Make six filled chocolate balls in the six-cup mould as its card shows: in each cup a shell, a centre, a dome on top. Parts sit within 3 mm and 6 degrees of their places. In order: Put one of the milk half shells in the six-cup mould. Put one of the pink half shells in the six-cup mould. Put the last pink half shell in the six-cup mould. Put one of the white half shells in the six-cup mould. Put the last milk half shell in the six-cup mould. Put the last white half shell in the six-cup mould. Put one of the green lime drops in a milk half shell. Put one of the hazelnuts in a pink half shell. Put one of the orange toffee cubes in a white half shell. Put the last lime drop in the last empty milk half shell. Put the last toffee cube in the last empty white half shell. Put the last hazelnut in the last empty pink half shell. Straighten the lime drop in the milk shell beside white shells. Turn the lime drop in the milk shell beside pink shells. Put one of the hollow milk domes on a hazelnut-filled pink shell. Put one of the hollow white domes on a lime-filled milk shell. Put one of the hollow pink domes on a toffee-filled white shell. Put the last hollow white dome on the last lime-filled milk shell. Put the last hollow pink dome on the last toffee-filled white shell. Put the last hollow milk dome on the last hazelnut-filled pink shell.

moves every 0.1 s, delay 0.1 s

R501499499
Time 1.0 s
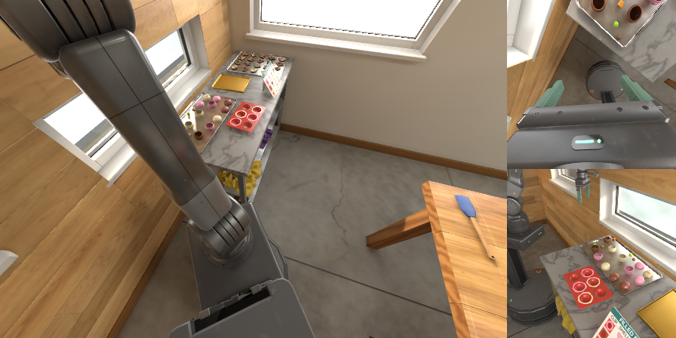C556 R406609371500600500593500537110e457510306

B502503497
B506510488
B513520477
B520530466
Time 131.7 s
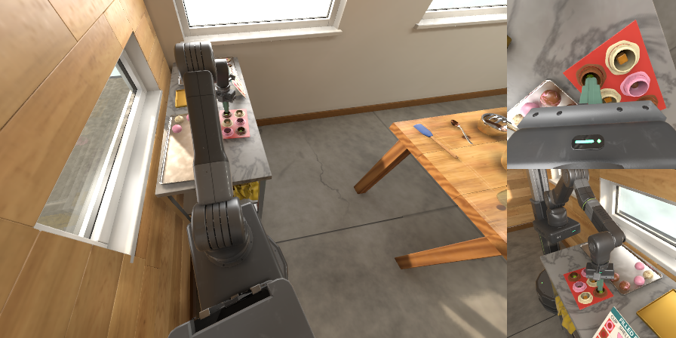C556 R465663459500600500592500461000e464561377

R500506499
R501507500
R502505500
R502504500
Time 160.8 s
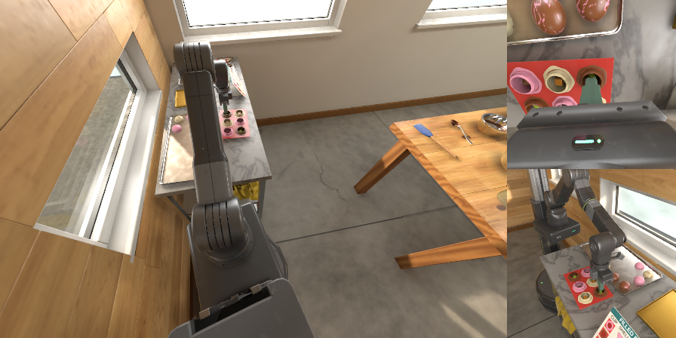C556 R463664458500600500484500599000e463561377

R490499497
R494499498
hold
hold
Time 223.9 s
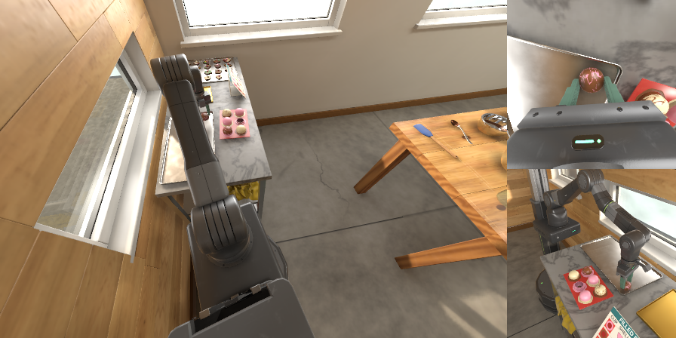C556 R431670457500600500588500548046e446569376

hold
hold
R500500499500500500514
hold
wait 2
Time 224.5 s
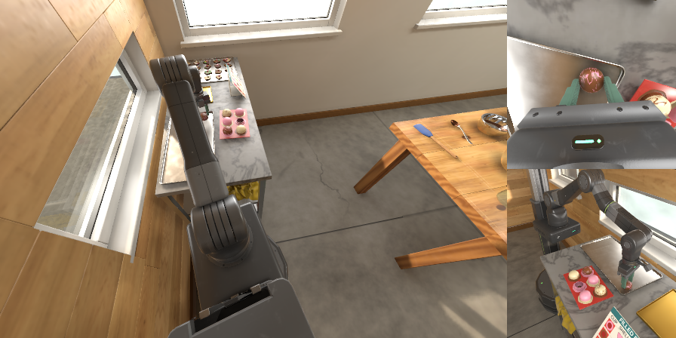C556 R430670457500600500588500548046e445569376

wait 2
R500499499
R500502499
R500505499
R500505499
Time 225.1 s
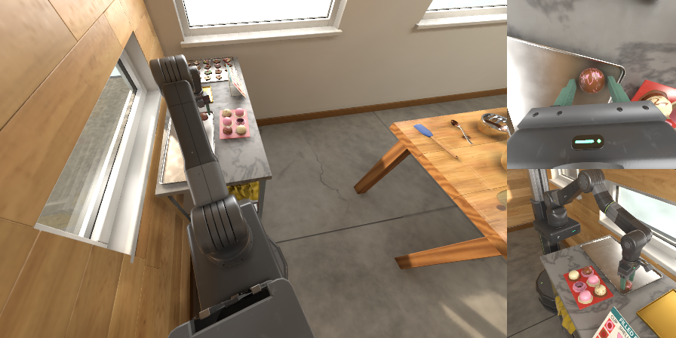C556 R430670457500600500588500548060e445569376

R501503499
hold
hold
hold
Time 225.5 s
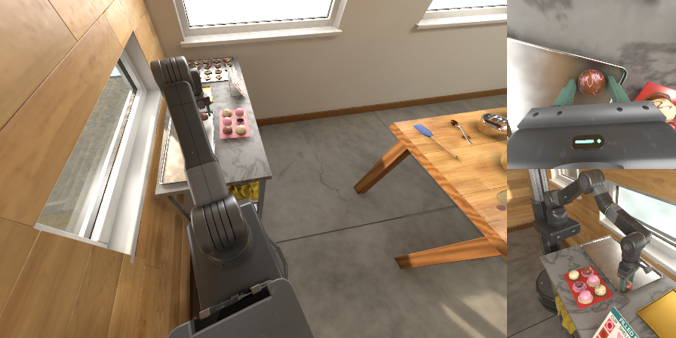C556 R430672457500600500588500548060e445570376

R500499499500500500488
hold
hold
hold
R500496499
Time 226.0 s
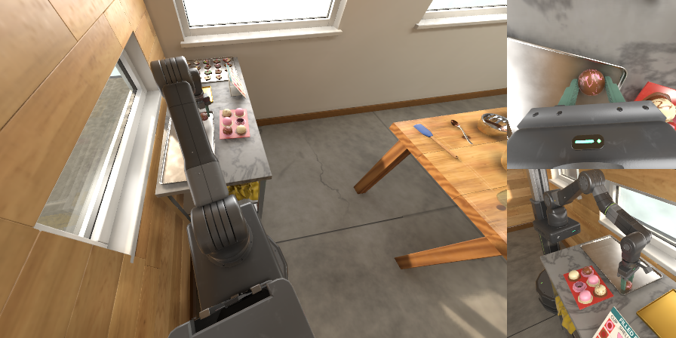C556 R430672457500600500588500548050e445570376

R500491499
R501481499
R502471499
R509464497
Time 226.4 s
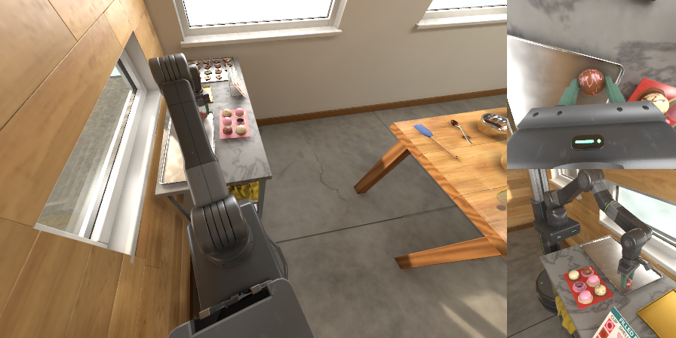C556 R430667457500600500588500548050e445568375

R520463494
R532469491
R542481488
R547491487
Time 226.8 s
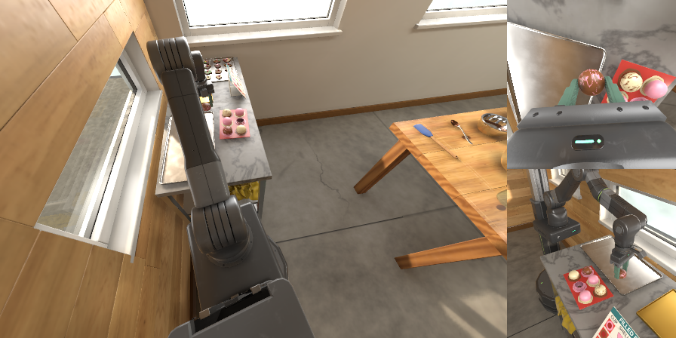C556 R441653454500600500588500548050e451557371

R549497487
R549499487
R548499486
R547499487
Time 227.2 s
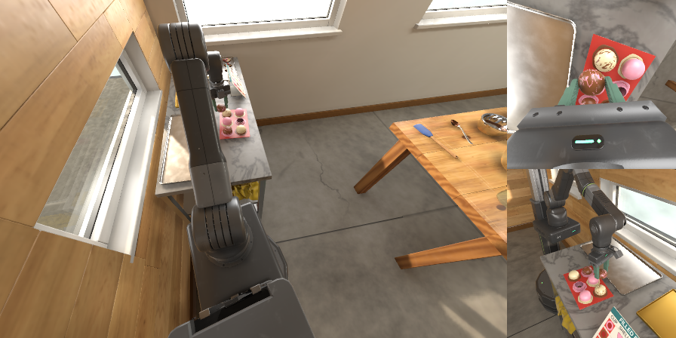C556 R462652449500600500588500548050e462548368

R544500488
R538503489
R530505491
R520507493
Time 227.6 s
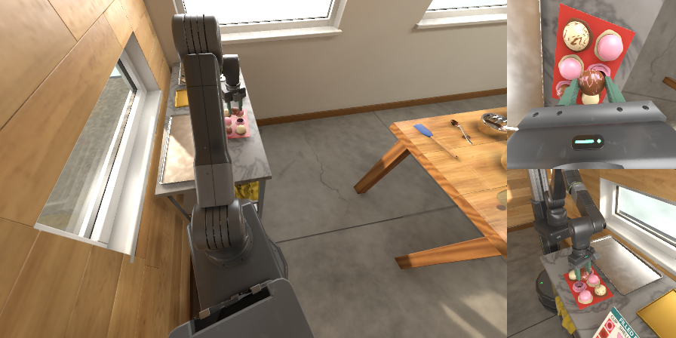C556 R480653444500600500588500548050e472544366

R510509496
R502507498
R500503499
hold
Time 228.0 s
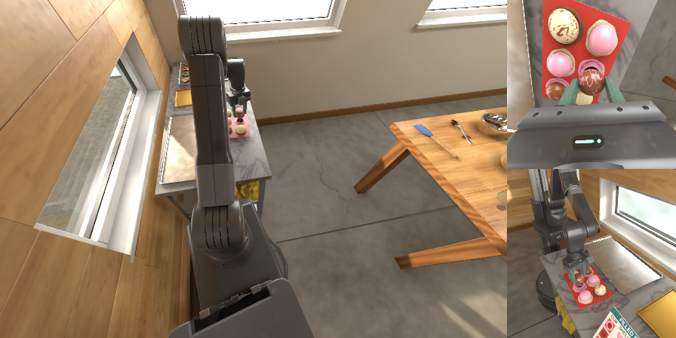C556 R484656443500600500588500548050e474544367

hold
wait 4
R499503499
R500509498
R500513498
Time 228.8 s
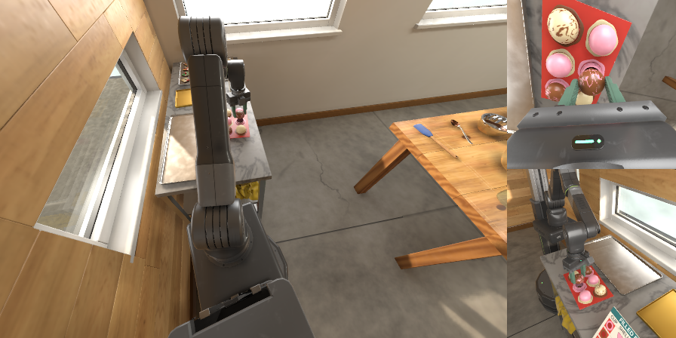C556 R484657443500600500588500548050e474545368

R500514499
R499513499
R499511499
R500508499
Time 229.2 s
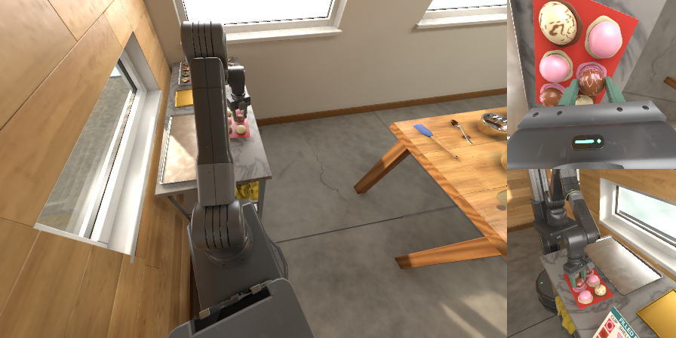C556 R484664443500600499588500548050e474548370

R500505499
R500502499
hold
hold
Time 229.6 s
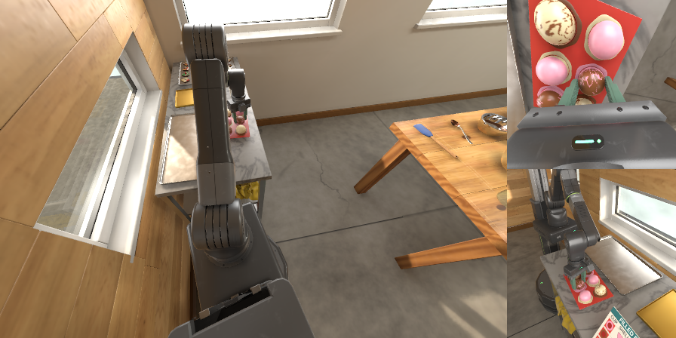C556 R484666443500600500588500548050e474549371

R500499499500500500514
hold
hold
hold
R499498499
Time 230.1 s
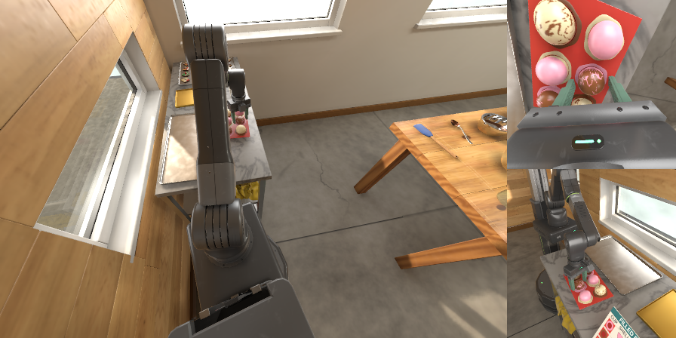C556 R484666443500600499588500548064e474549371

R499493499
R500485499
R500473498
R500463496
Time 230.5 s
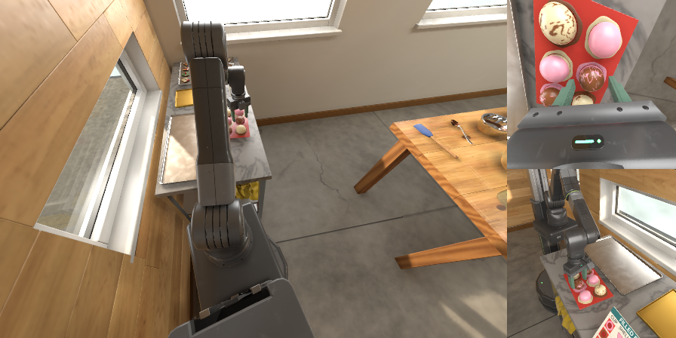C556 R484662443500600499588500548064e474548370

R500462492
R500466488
R500473487
R500480487
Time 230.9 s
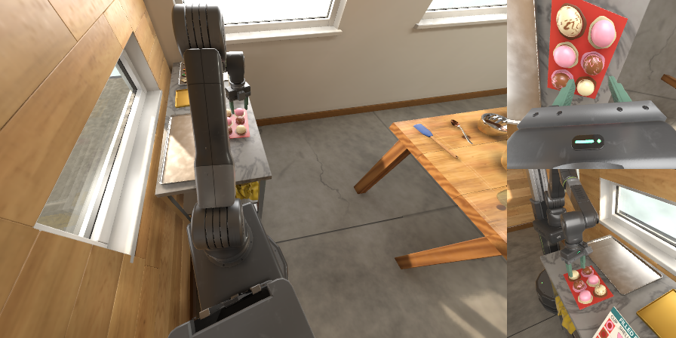C556 R485646439500600500588500548064e475539362

R500487490
R500492492
hold
hold
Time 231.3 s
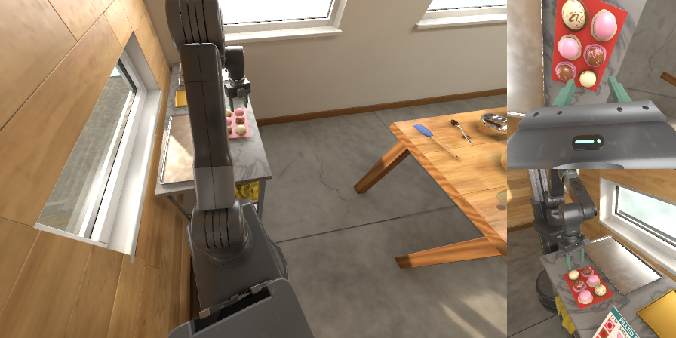C556 R485641436500600500588500548064e475534357

hold
hold
hold
hold
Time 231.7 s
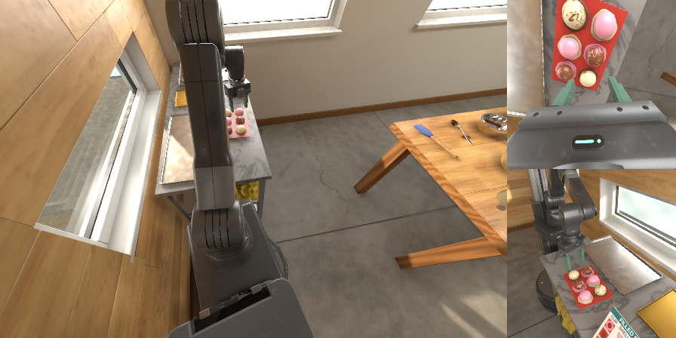C556 R485641436500600500588500548064e475534357

hold
hold
hold
hold
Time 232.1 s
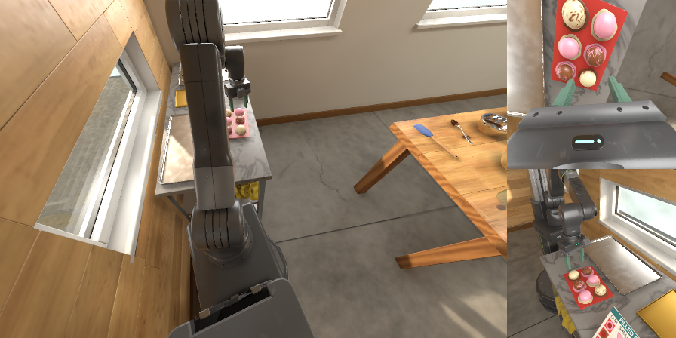C556 R485641436500600499588500548064e475534357

done
